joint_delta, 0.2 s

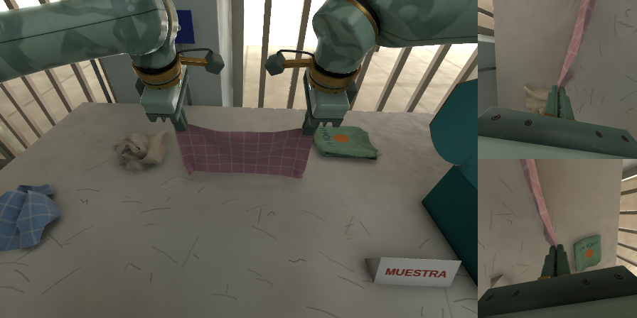R joints 139 25 -115 95 -103 84 -49, 602 -116 172, 32 -1 -95, 95 1 32, 2. L joints 120 33 -90 97 119 -107 7, 604 143 171, 33 0 -95, -95 1 -33, 2. Torso joints 186. Base. Head 3 42. Camera 221 4 424, 74 4 -67, 5 -100 0

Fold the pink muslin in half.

R502521495575455471579503 L490526494572456521539503 B500500500
